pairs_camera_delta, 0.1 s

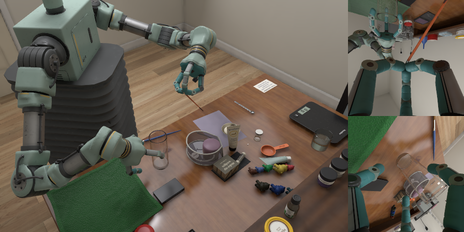R -94 140 993, 38 28 88, 49 -87 6, 92, tips 0 -54 146, 47 27 146, -47 27 147. L 34 -78 965, -32 87 -37, 88 42 23, 2, tips 0 8 133, 9 -5 132, -7 -3 133. Camera 862, -4 -75 -66

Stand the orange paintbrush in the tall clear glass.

R: position x=+0 y=+0 z=+0 grip=+1 thumb thumb_x=+0 thumb_y=+0 thumb_z=+0 index index_x=+0 index_y=+0 index_z=+0 middle middle_x=+0 middle_y=+1 middle_z=+0 | L: position x=-51 y=+13 z=-45 rotation rx=-8.9 ry=-13.1 rz=+12.3 grip=-2 thumb thumb_x=+0 thumb_y=-3 thumb_z=-2 index index_x=-5 index_y=+3 index_z=-3 middle middle_x=+4 middle_y=+1 middle_z=-3
